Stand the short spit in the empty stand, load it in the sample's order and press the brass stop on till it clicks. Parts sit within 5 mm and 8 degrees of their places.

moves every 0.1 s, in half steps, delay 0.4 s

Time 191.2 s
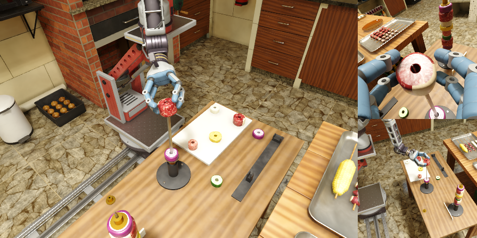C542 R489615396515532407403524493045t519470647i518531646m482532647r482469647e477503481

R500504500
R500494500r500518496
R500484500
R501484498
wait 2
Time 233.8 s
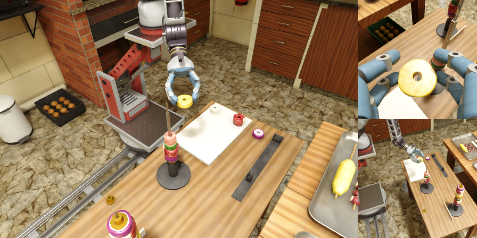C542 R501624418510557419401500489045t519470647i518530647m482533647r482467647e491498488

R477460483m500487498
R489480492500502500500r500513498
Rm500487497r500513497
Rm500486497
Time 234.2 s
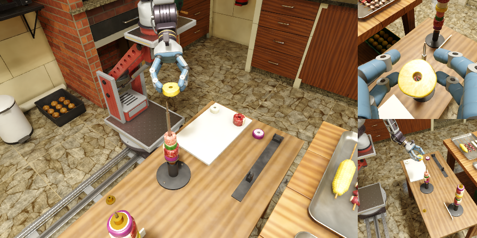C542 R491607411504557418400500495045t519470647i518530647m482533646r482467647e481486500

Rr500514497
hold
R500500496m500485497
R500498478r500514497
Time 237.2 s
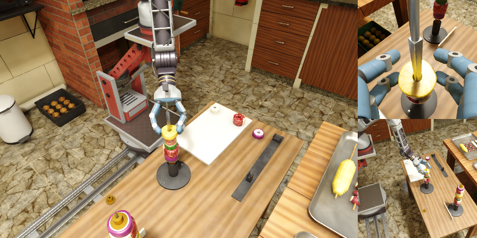C542 R490641395503557418400500496045t519470647i518530647m482532647r482468647e483514473

hold
R500498500t500497500i500503500m500482495r500517496
R499496502t500494500i500506500m500486496r500513497
R501494512t500491500i500509500m500490497r500508497
R499494527t500490500i500510500m500495498r500504498
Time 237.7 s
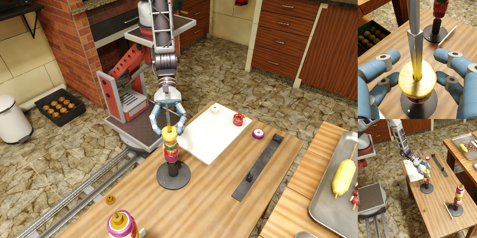C542 R490642395503557418400500496045t519470647i518530647m482532647r482468647e483515472

R499498549i500508500m500497498r500502498
R499502570m500499499r500500499
R512510581500496500500m500505500r500494501
R523524585500492500500m500511502r500489502
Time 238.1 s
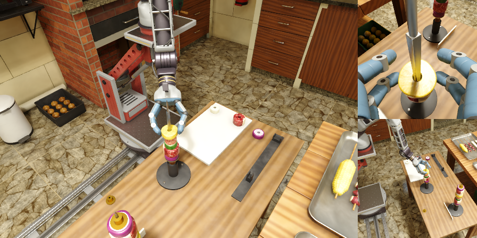C542 R490641397503557418400500496058t519463647i518537647m482532646r482468646e484515473

R537538585500488500500m500512502r500489502
R544544584500486500500
R549546582502486501500
R549546582502486501500
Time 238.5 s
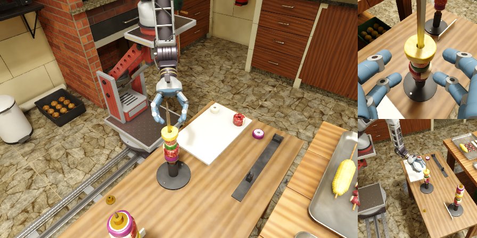C542 R491643412505557418400500494069t519457647i518543647m482532645r482466646e486513475

R548546584500486500500
R548548584500486500500
R551548583500484500500
R549546582502484501500
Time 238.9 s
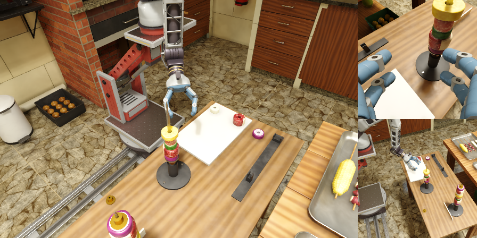C542 R502652430513557419401500484070t519457647i518543647m482542647r482458647e495520472

R548546584502486501500
R549546582501486498500
R549546582500486500500
R548546584500486500500
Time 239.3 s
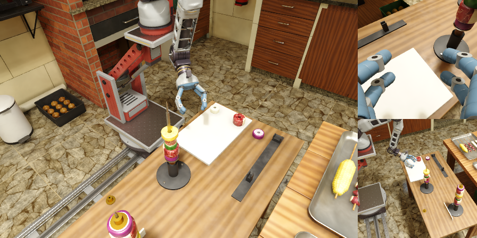C542 R513662449522557421404500473070t519457647i518543647m482542647r482457647e511534471

R550546585500486500500
R549546582502486501500
R548544580502486501500
R545540573501486498500
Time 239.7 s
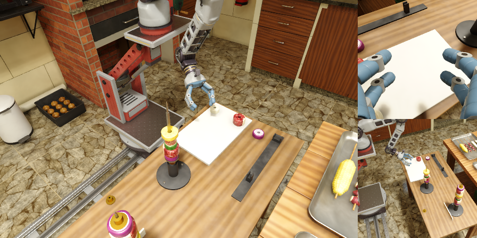C542 R524672467529558424407500464070t519457647i518543647m482542647r482457647e531550477

R535532559501490498500
R522522539502494501500
R510510519
R503504506500498500500
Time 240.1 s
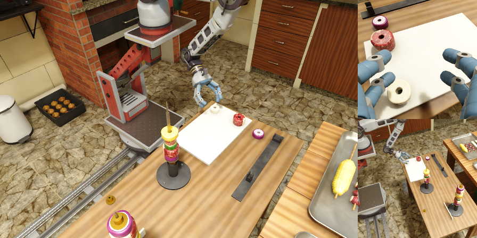C542 R535681484537558428411500454070t519457647i518543647m482542647r482457647e552565496

hold
hold
R503514495t500502500i500498500m500499500r500501500
R505530491t500505500i500495500m500495500r500505500
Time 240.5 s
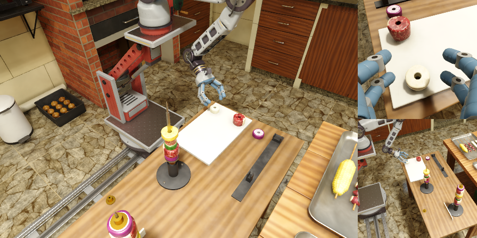C542 R539685492540559430413500450070t519457647i518543647m482542647r482457647e562571509

R506540489t500508500i500491500m500492500r500508500
R507542490t500510500i500489500m500489500r500511500
R507538490t500511500i500488500m500488500r500512500
R504530493t500502499i500497499m500497499r500503499
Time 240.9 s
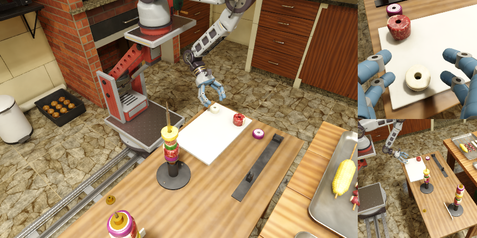C542 R540688491541559430413500450068t519458647i518542647m482542647r482458647e561572509

R502516496t500507498i500491498m500491498r500509498
Rt500503500i500498500m500497500r500503500
Rt500501500i500499500m500498500r500502500
Rt500502500i500495500m500492499r500507499
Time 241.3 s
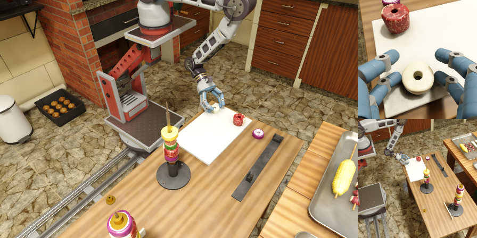C542 R541696489541558430413500450045t519470647i518530647m482531647r482469647e560579507

Rt500507498i500489497m500486497r500513497
Rt500509498i500487496m500484496r500515496
R500500500t500509498i500488497m500483496r500517496
R498482499t500496502i500508503m500498501r500501501
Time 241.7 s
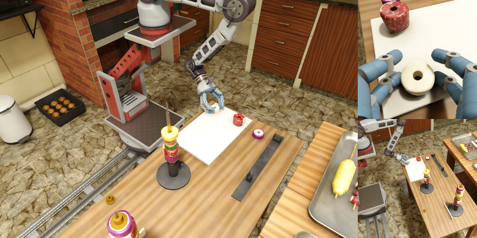C542 R541697489541558430414500450039t519472646i518527646m482529646r482472646e560581506

R497456496i500511504m500498501
R493430487500502500500m500497500
R485418476500504500500
R474420459500508500500m500496499r500503499
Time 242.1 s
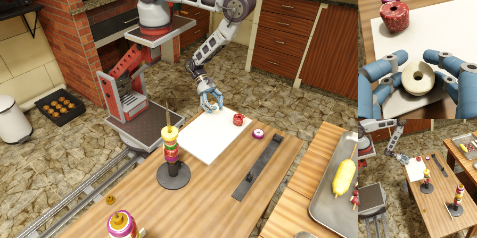C542 R541697489541559430414500450017t519482644i518514643m482528646r482474646e560580506

R463426442500510500500m500495499r500504499
R458430435498512499500
R457430432498512499500m500495499
R458432430500512500500r500505499
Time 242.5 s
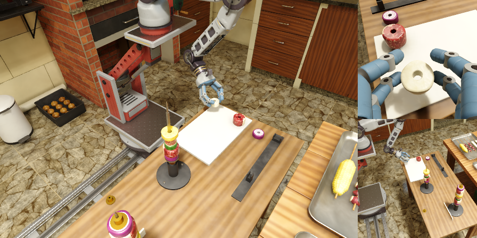C542 R539681485539559429412500452035t519475647i518526647m482528647r482472647e557567502

R454432428500514500500m500494499
R455434431498514499500r500506499
R457432432498512499500
R458432430499512502500m500494498r500507498
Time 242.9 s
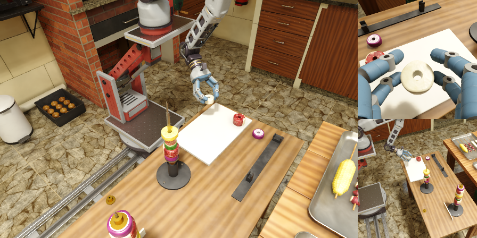C542 R529666471533558426409500460035t519474647i518526647m482528647r482472647e541548487

R455432431500512500500m500493498
R455432431498512499500r500507498
R457432432498512499500r500507498
R459432431500514500500
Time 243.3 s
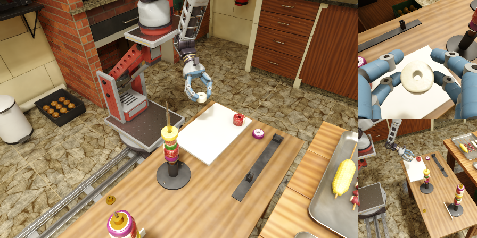C542 R519651456526558423405500469036t519474647i518526647m482528647r482472647e521527480

R457430432500514500500m500492498r500508498
R457430432500512500500
R457430432498512499500
R458428435497512501500m500491498r500509498
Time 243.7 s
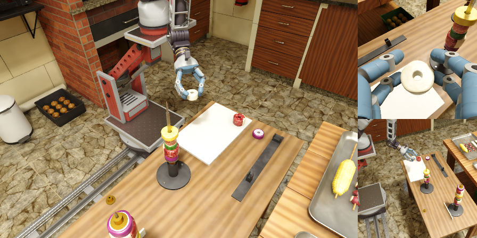C542 R509637441519557420403500477036t519474647i518526647m482528647r482472647e502508483

R459428436500512500500
R462430439500512500500
R466434444500510500500r500510498
R473448457500508500500
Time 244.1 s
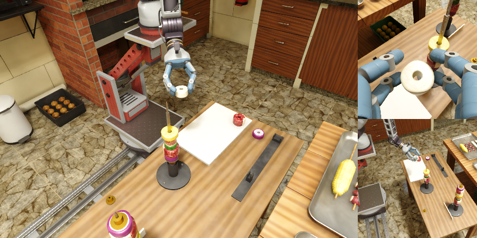C542 R499622426511557418401500487036t519474647i518526647m482527647r482472647e489494492

R481464472m500490498
R491480486498502499500r500510498
hold
Rr500511498
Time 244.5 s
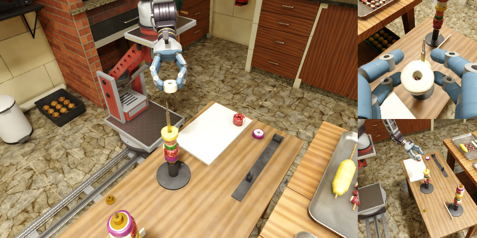C542 R491607413505557418400500494036t519474647i518526647m482527647r482473647e481485502

Rm500489498
R502500496m500489497
R502500479r500511497
R503498456m500488497
R503498438r500512497
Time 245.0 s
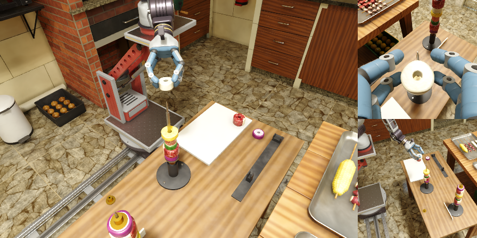C542 R489603411504557418400501496036t519474647i518526647m482527647r482473647e479483504

R503500434
R502518454m500488497
R500536478
R500548491m500487497
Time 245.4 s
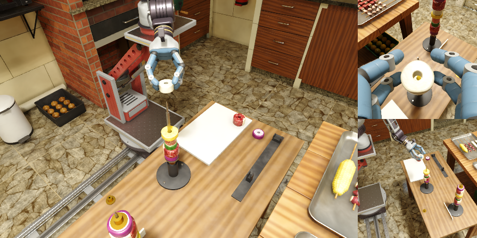C542 R489603406504557418400501496036t519474647i518526647m482527647r482473647e479485502

R502548496
R500544500r500513497
R500536500m500487496r500513496
R500522500
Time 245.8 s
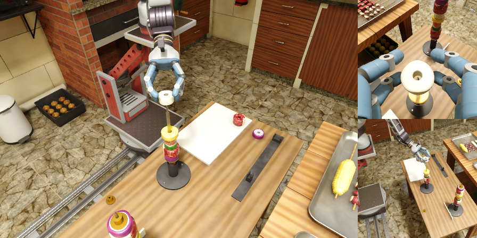C542 R490607396504557418400501496036t519474647i518526647m482527647r482473647e480490495

Rm500486496
hold
Rr500514496
R499502502
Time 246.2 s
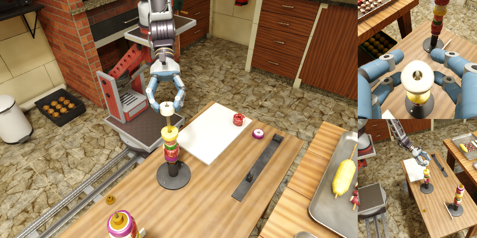C542 R490617395504556418400501496036t519474647i518526647m482527647r482473647e481496488

R500518500
R500536500m500485496
R500554500
R500564500
R500562500r500515496
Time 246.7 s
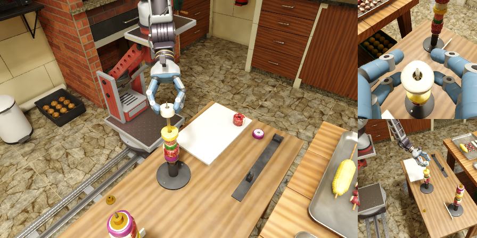C542 R490618395504556417400501496036t519474647i518526647m482527647r482473647e481497487

R500550500
R500536500
R500526500m500484496
hold
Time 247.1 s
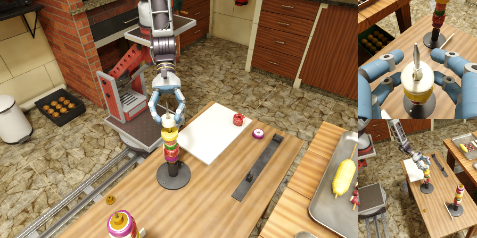C542 R490630395504557418400501496036t519474647i518526647m482527647r482473647e482504480

R500504500
Rr500516496
hold
hold
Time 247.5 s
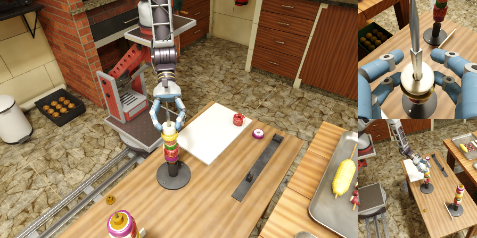C542 R490637395504556418400501496036t519474647i518526647m482527647r482473647e483511475

R500498500t500498500i500502500m500485496r500515496
R499496502t500495500i500505500m500489497r500511497
R500494513t500491500i500508500m500493497r500506497
R499494527t500489500i500510500m500499498r500501498
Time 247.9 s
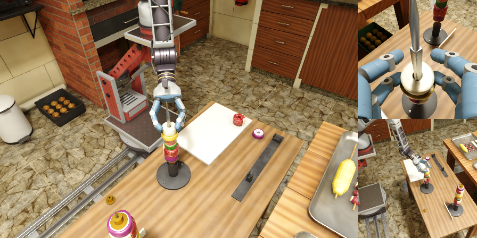C542 R490638395504556418400501496036t519474647i518526647m482527647r482473647e483512475

R499496549t500489500i500512500m500504499r500495499
R502502569t500489500i500512500m500510500r500489500
R521512576501496503500t500489500i500512500m500517501r500483501
R541528573501490503500t500493500m500517501r500484501
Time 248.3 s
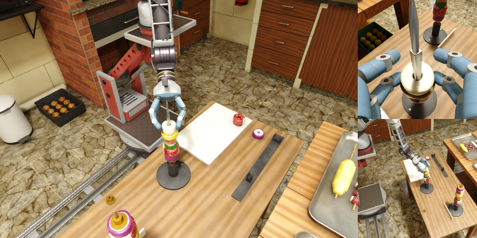C542 R490637396504556418400501496044t519470647i518530647m482527647r482473646e483511475

R559538567500486500500
R569544561501484498500m500506500r500494500
R575546560500482500500
R575548560500482500500
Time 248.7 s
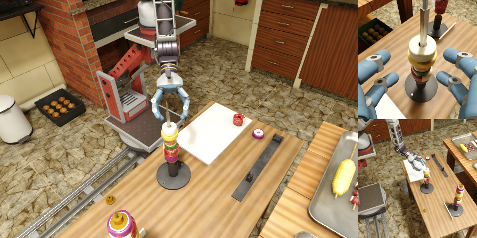C542 R493638412505557418400500494075t519454647i518545647m482539646r482460646e486509478

R575548560502482501500
R575546560502482501500
R575546560500482500500
R575548560500482500500
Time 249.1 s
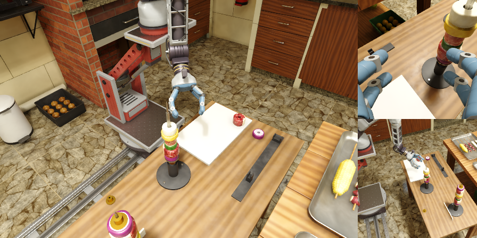C542 R508648425515557419402500481079t519452647i518548647m482547647r482452647e497516476

R575548560501482498500
R577546561503482499500
R575546560502482501500
R575546560500482500500
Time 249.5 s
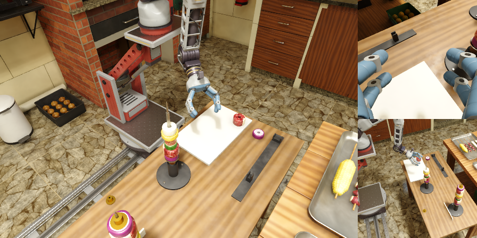C542 R525658438525557422405499469079t519452647i518548647m482548647r482452647e513526476

R575546560500482500500
R575546560500480500500
R572544556500482500500
R568542551502484501500
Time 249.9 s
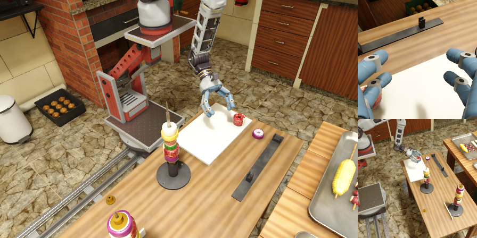C542 R542668451535558427410500456079t519452647i518548647m482548647r482452647e530537481

R553532541502488501500
R535522528501492498500
R517512516
R504502505500498500500
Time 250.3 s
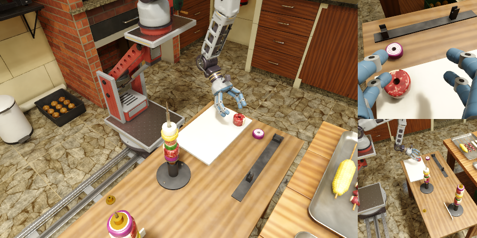C542 R559678463545558432417499445079t519452647i518548647m482548647r482452646e545548491

hold
hold
R503518495t500502500i500499500m500498500r500502500
R506536492t500506500i500495500m500495500r500505500
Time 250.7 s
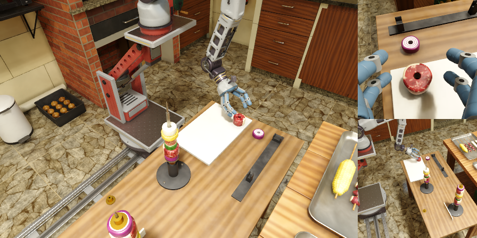C542 R565682469548558434419500441079t519452647i518548647m482548647r482452646e551553497

R507548490t500509500i500492500m500491500r500509500
R507548490t500511500i500490500m500489500r500511500
R507544490t500510500i500489500m500488500r500512500
R505534494t500501500i500498500m500498500r500502500
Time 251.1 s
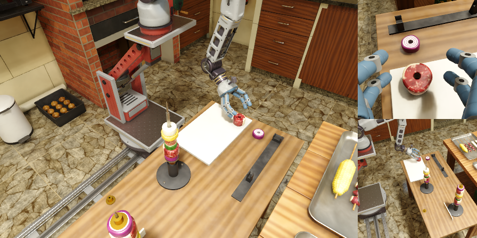C542 R566684468548558435420500440078t519453647i518548647m482547647r482453646e551554497

R504518497t500505499i500491499m500492499r500508499
R501506498t500503500i500498500m500498500r500502500
Rt500504500i500495500m500496500r500504500
Rt500502499i500496499m500495499r500505499
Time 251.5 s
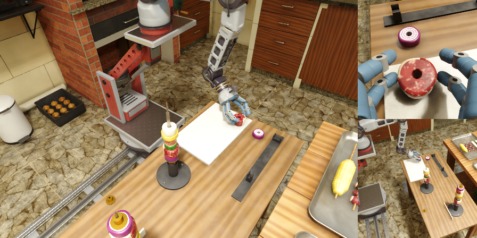C542 R567694466548558435420500440055t519466647i518537647m482535647r482465647e552564495

Rt500505499i500490498m500489498r500511498
Rt500508498i500487497m500485497r500515497
R500496500
R500476500t500496501i500506501m500499500r500502500
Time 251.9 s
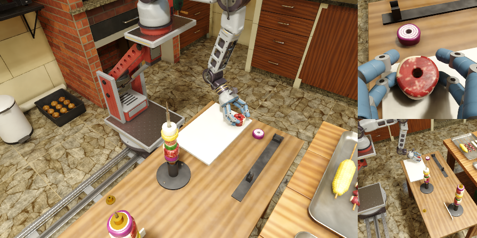C542 R567696466548558435420500440048t519469647i518533647m482533647r482466646e552566495

R498452499r500502501
R488432493500502500500i500509502
R477420483500506500500i500504501m500498500r500503500
R460420472500510500500r500504499
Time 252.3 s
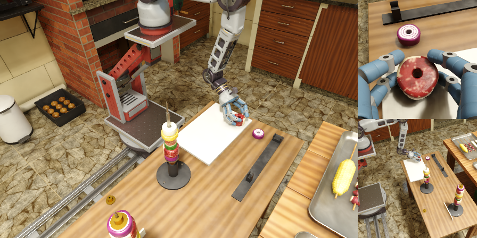C542 R567695466548558435420500440029t519476645i518521644m482531646r482468646e552566495

R445426462500512500500m500497500
R436430455500514500500r500505499
R434430454500514500500m500496500
R434432454500514500500m500495500
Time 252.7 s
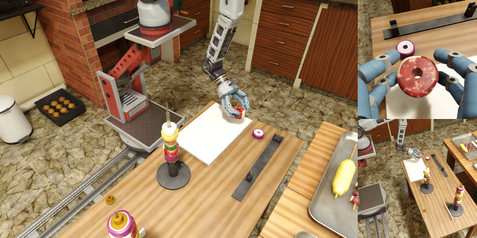C542 R564680463547558433418500443045t519469646i518530646m482533647r482467647e549552494

R435432452498516499500r500505499
R435432452498516499500m500494499
R434432454500516500500r500506499
R434432454500516500500m500494499
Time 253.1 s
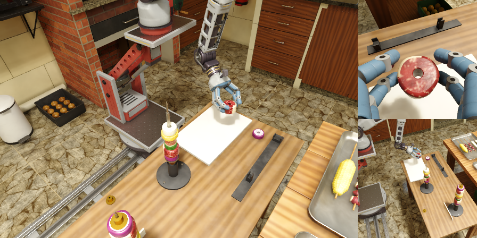C542 R550664454540558429413500451046t519469646i518531646m482533647r482468647e537536488

R434432454499516502500m500494499
R435432452497516501500m500493499
R434432454498514499500r500507499
R435432452500514500500m500493498
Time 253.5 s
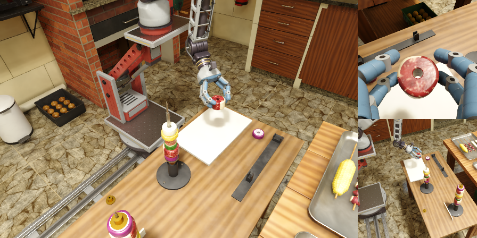C542 R535649444531558425408500462046t519469646i518531646m482533647r482468647e522521485

R435432452500516500500m500493498
R436432455500516500500m500492498
R434432454500516500500
R434432454498516499500r500508498
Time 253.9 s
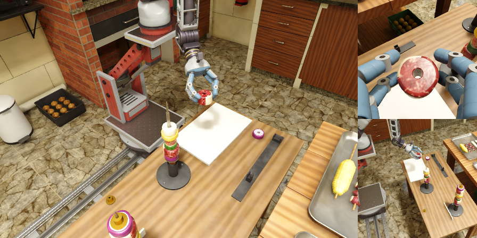C542 R520635434523557421404500472046t519469646i518531646m482532647r482468647e506506487

R435432452498516499500
R437434456499514502500r500509498
R443440459499512502500
R456454468500510500500
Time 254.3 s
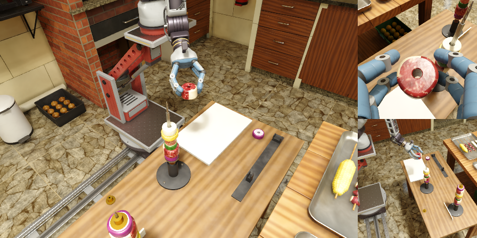C542 R505620423513557419401500484046t519469646i518531646m482532646r482468647e492493494

R470468480500508500500m500492498
R485484490
Rr500509498
Rm500491499r500510498
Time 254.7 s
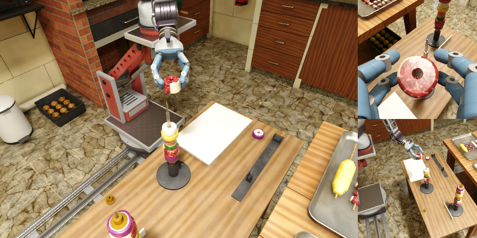C542 R492607414505557418400500493046t519469646i518531646m482532646r482468647e482485502

hold
R502500496
R500496478
R502494454503500499500
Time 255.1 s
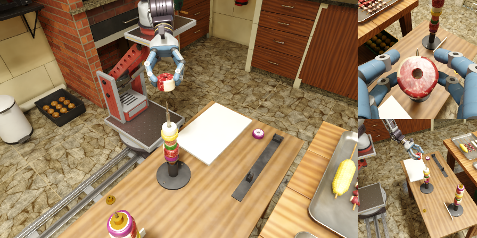C542 R489604412503557418400500496046t519469646i518531646m482532646r482468647e479483505

R502492436504500500500r500510498
R503494429504500500500r500511498
R502512445m500490498
R502532467503500499500
